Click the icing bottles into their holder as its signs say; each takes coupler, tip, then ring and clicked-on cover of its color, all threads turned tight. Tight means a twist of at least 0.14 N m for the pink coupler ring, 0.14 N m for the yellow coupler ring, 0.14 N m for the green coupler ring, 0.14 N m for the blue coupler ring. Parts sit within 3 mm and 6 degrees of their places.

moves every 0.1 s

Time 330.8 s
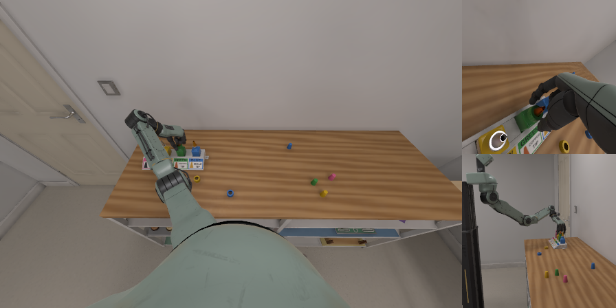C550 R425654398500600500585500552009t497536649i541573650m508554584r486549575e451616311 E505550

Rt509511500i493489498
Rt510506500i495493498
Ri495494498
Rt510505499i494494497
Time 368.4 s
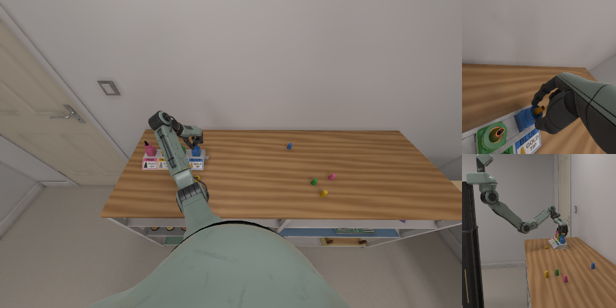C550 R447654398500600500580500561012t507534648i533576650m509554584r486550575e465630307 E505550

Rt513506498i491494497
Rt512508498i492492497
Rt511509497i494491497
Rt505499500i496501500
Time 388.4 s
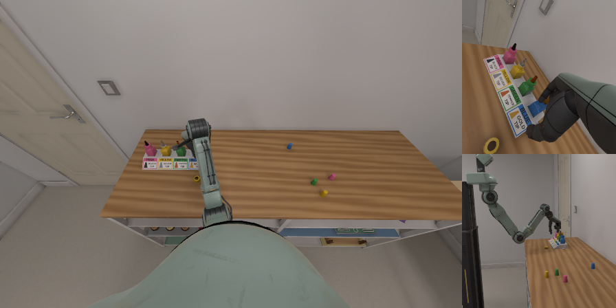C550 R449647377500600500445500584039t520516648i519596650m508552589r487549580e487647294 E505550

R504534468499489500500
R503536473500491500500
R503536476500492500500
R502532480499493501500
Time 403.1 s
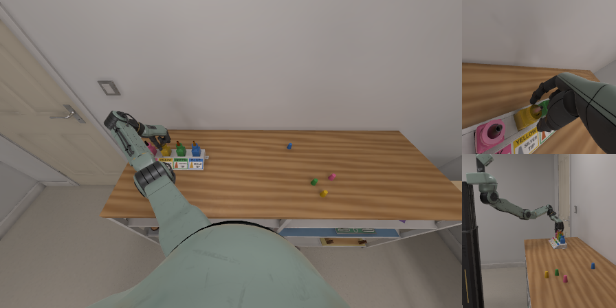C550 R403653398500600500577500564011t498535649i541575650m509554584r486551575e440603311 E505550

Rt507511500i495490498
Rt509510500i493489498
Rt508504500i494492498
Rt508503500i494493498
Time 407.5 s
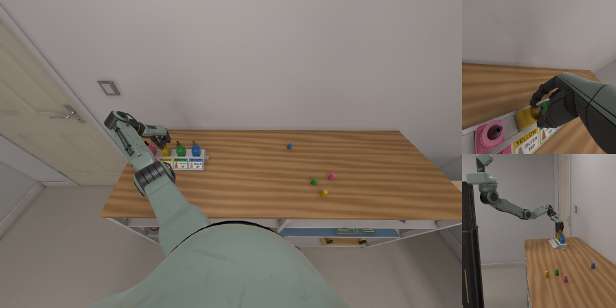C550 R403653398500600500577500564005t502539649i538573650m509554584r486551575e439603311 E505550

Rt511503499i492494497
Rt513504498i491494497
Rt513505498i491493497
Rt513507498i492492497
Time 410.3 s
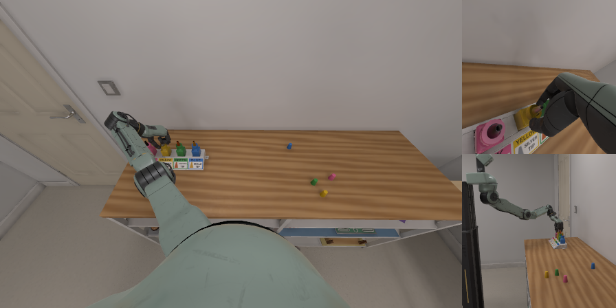C550 R403653398500600500577500564019t519529649i521581650m509554584r486551575e439603311 E505550

Rt495497500i506502500
Rt486502500i513498500
Rt481508500i517493500
Rt484511500i515491500
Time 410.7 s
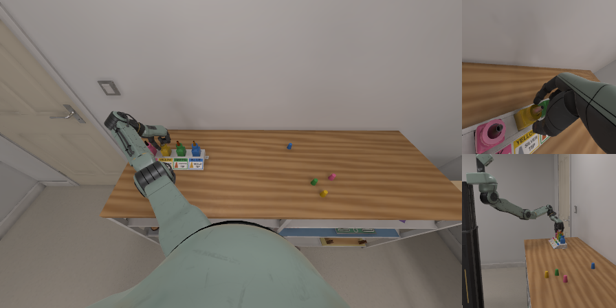C550 R403653398500600500577500564019t505529649i534581650m509554584r486551575e439603311 E505550

Rt494510499i507491499
Rt503511499i498490498
Rt508511500i493489498
Rt509505500
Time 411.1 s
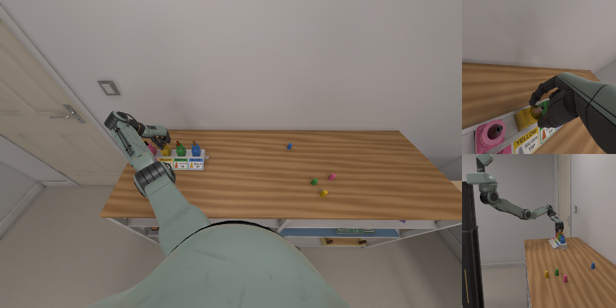C550 R403653398500600500577500564002t501541649i540572650m509554584r486551575e440603311 E505550

Rt508504500i494493498
Rt509503500i494494498
Rt510503499i493494497
Rt512503499i492494497
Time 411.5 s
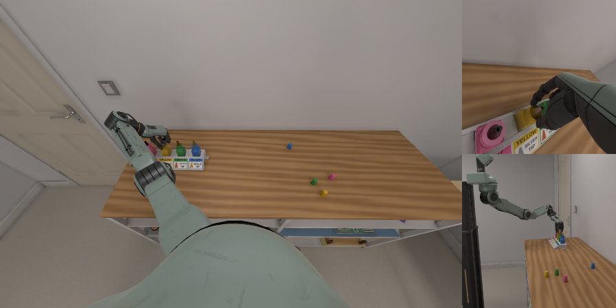C550 R403653398500600500577500564007t504538649i536574650m509554584r486551575e440603311 E505550

Rt513504499i491494497
Rt513506498i491493497
Rt512508498i492492497
Rt510509497i494491497
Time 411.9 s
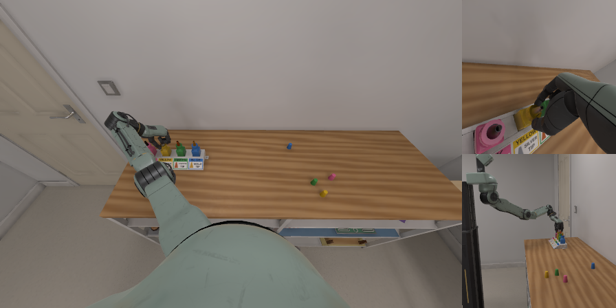C550 R403653398500600500577500564015t515532649i524579650m509554584r486551575e439603311 E505550

Rt505499500i496501500
Rt502496500i498503500
Rt501495500i500505500
Rt498497500i504503500
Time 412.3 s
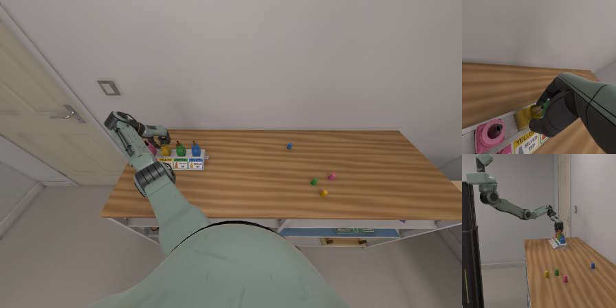C550 R403653398500600500577500564021t518528649i520582650m509554584r486551575e440603311 E505550

R500501500t490500500i510500500
Rt483506500i516494500
Rt482510500i516491500
Rt490510499i510491499
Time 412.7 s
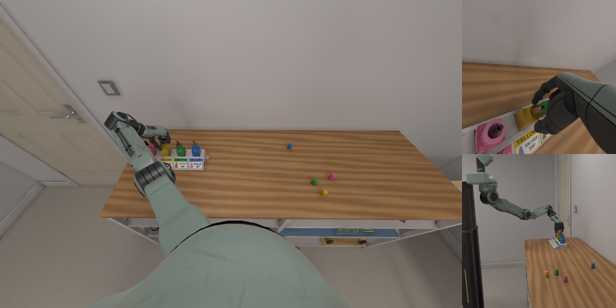C550 R403654398500600500577500564018t504530649i535580650m509554584r486551575e439603311 E505550

Rt500510500i501491499
Rt507511500i495490498
Rt508510500i493489498
Rt508505500i494492498
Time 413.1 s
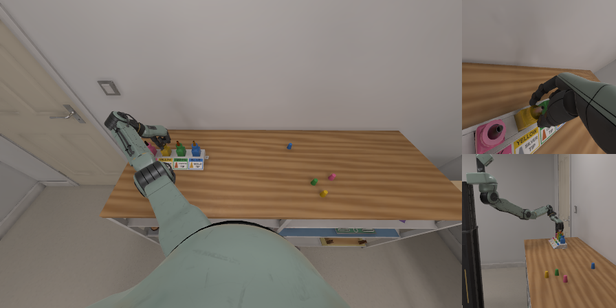C550 R403654398500600500577500564003t501541649i539572650m509554584r486551575e439603311 E505550

Rt509503500i494493498
Rt510503499i493494497
Rt511503499i492494497
Rt512504499i491494497
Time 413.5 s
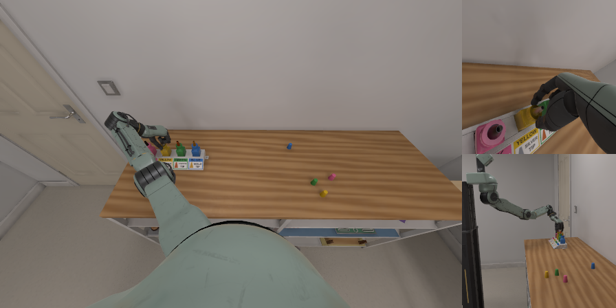C550 R403654398500600500577500564009t505536649i534575650m509554584r486551575e439603311 E505550

Rt512506498i491493497
Rt513507498i492492497
R500499500t512509498i494491497
Ri496491497
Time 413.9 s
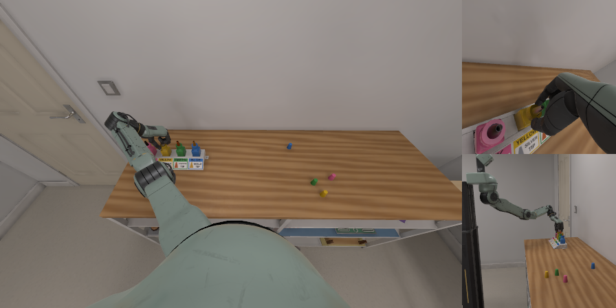C550 R403654398500600500577500564016t516531649i523579650m509554584r486551575e439603311 E505550

Rt503498500i497502500
Rt501495499i499505500
Rt499495499i501504500
R500500500t493498500i507502500
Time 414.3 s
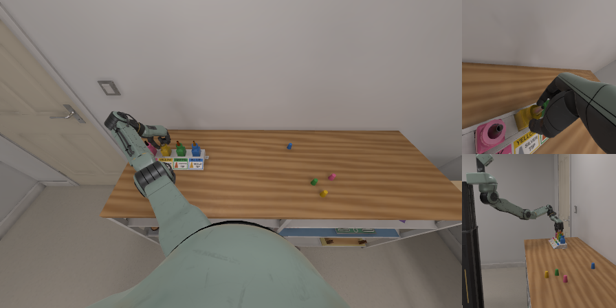C550 R403654398500600500577500564022t518527649i521583650m509554584r486551575e440603311 E505550

Rt485503500i514497500
Rt482509500i518492500
Rt486511500i513490500
Rt496510500i505491499
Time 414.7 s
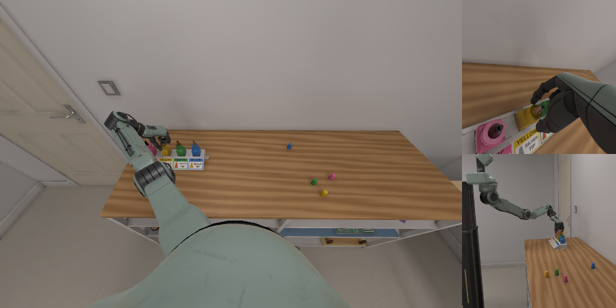C550 R403654398500600500577500564013t499533649i540576650m509554584r486551575e439603311 E505550

Rt505511500i497490498
Rt509511500i494489498
Rt509505500i494492498
Ri494493498
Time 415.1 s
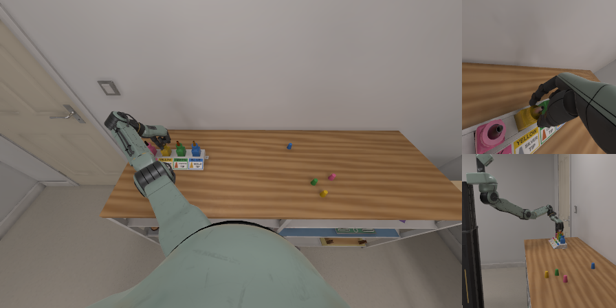C550 R403654398500600500577500564003t502541649i539572650m509554584r486551575e439603311 E505550

Rt508504500
Rt509504499i493493497
Rt510504499i493494497
Rt511504499i492494497
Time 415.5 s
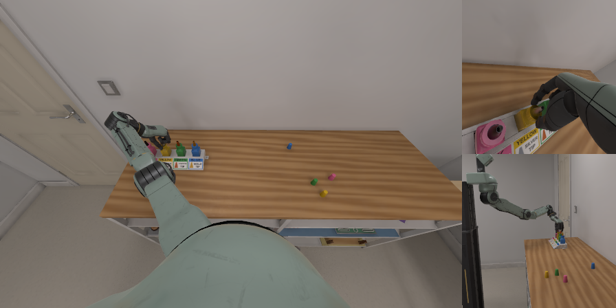C550 R403654398500600500577500564009t505536649i535575650m509554584r486551575e439603311 E505550

Rt511506499i493493497
Rt511507498i494492497
Ri495492497
Rt502498499i497501499
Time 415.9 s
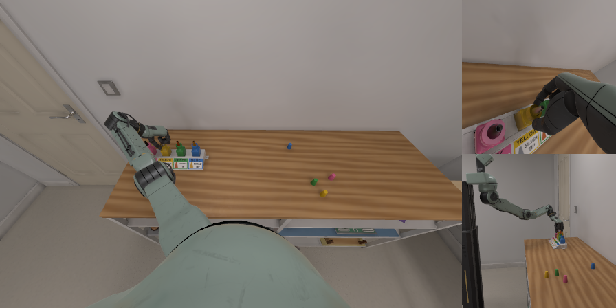C550 R403654398500600500577500564015t512532649i527579650m509554584r486551575e439603311 E505550

Rt500496500i500503500
Rt499495500i501504500
Rt496498500i504502500
R501500500t491502500i508498500
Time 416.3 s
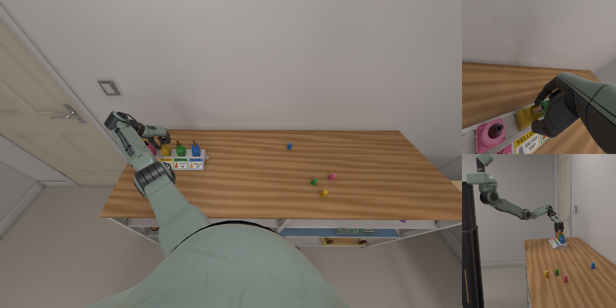C550 R402654398500600500577500564022t511528649i528583650m509554584r486551575e439603311 E505550

Rt488507500i512493500
Rt489509500i511491500
Rt495508500i505492499
Rt502509500i498492499
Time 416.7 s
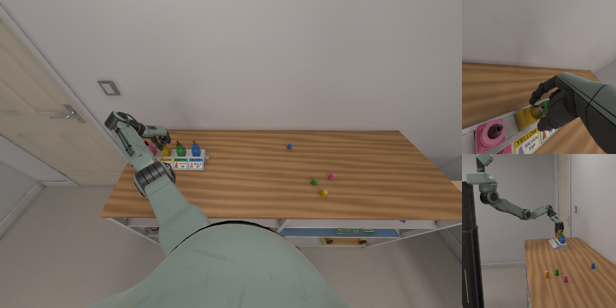C550 R403654398500600500577500564009t497536649i541574650m509554584r486551575e440603311 E505550

Rt508510500i494490498
Rt508510499i493489497
Rt508504500i495492498
hold
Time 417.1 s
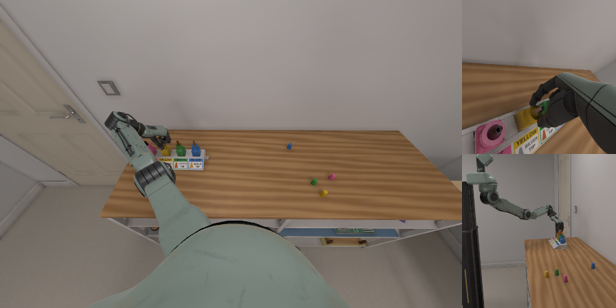C550 R403654398500600500577500564003t501541649i539572650m509554584r486551575e440603311 E505550

hold
Rt508504500i495492497
Ri495493497
Ri495493497
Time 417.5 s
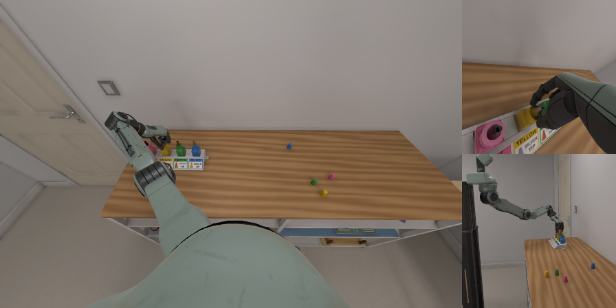C550 R403654398500600500577500564005t503539649i538573650m509554584r486551575e439603311 E505550

hold
Rt507505500
Ri496492498
Rt503505499i497493498
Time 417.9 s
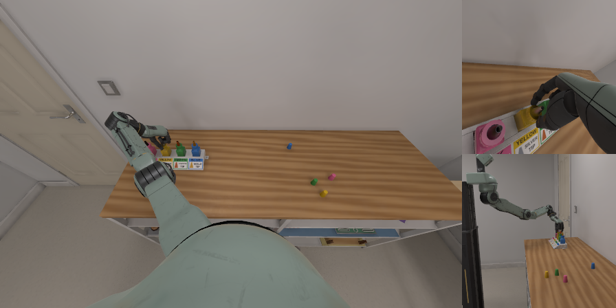C550 R403654398500600500577500564007t504538649i536574650m509554584r486551575e440603311 E505550

Rt498499500i501499499
Rt496496500i503502500
Rt499494500i501504500
Rt505492500i494506500
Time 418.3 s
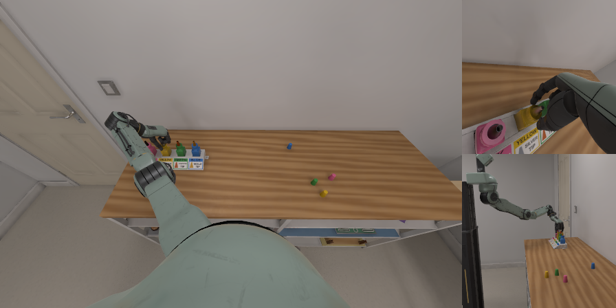C550 R403654398500600500577500564012t501535649i538577650m509554584r486551575e440603311 E505550

Rt513492500i488507500
Rt516493500i485505500
Rt498501500i501499500
Rt499501500i501500500m500499503r500499502
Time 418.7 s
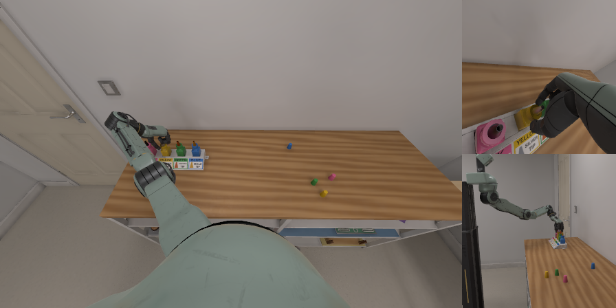C550 R403654398500600500577500564022t514527649i526583650m509554584r486551575e440603311 E505550

Rt505500500i496502500m499498505r500498504
Rt510498500r500498504
R499500500500498500500t506497500i495503500
R498500501500494500500i496501500
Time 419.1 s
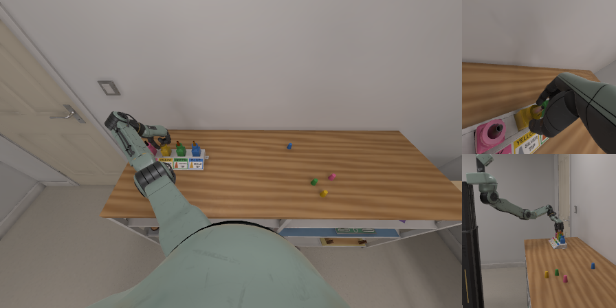C550 R402654398500600500576500565023t519527649i522585650m508552589r487549579e440603311 E505550

R498500501500488500500
R500501501500481500500
R501501501500476500500
R501501500500471500500
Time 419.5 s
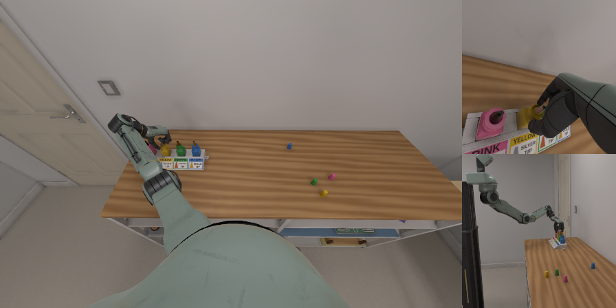C550 R402654398500600500556500583024t519526649i519586650m508552589r487549579e444614308 E505550

R500501500500466500500
R500501500500464500500
R500500500500463501500
R500501500500463501500
